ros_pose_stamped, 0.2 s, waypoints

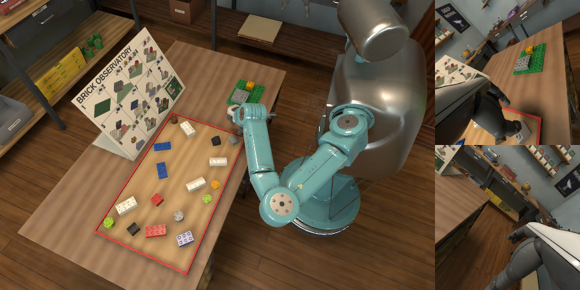R 419 -420 204, 0 0 -100, 98 -20 0, 96, tips 15 -12 123, 21 106 124, 4 106 125. L 471 201 69, 0 0 -100, -75 66 0, 25, tips 15 -19 124, 15 -75 125, 6 -43 74. Base. Camera 309 808 888, 20 -51 -83, -93 -37 1
right_pose: {position: {x: 0.4193, y: -0.4202, z: 0.2043}, orientation: {x: -0.774, y: -0.633, z: -0.001, w: 0.001}}
right_gripper: {position: 0.0960}
right_thumb: {thumb_x: 0.0150, thumb_y: -0.0120, thumb_z: 0.1231}
right_index: {index_x: 0.0212, index_y: 0.1056, index_z: 0.1242}
right_middle: {middle_x: 0.0040, middle_y: 0.1063, middle_z: 0.1253}
left_pose: {position: {x: 0.4707, y: 0.2010, z: 0.0690}, orientation: {x: 0.411, y: -0.912, z: 0.002, w: 0.001}}
left_gripper: {position: 0.0246}
left_thumb: {thumb_x: 0.0154, thumb_y: -0.0193, thumb_z: 0.1242}
left_index: {index_x: 0.0151, index_y: -0.0745, index_z: 0.1254}
left_middle: {middle_x: 0.0065, middle_y: -0.0432, middle_z: 0.0740}
base: {forward: 0.0000, left: 0.0000, turn_left: 0.000}

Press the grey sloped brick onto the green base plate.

right_pose: {position: {x: 0.4193, y: -0.4203, z: 0.2042}, orientation: {x: -0.774, y: -0.633, z: -0.001, w: 0.001}}
left_pose: {position: {x: 0.4676, y: 0.2277, z: 0.0621}, orientation: {x: 0.447, y: -0.894, z: -0.003, w: 0.001}}
left_gripper: {position: 0.0244}
left_thumb: {thumb_x: 0.0155, thumb_y: -0.0198, thumb_z: 0.1242}
left_index: {index_x: 0.0151, index_y: -0.0746, index_z: 0.1255}
left_middle: {middle_x: 0.0065, middle_y: -0.0434, middle_z: 0.0734}
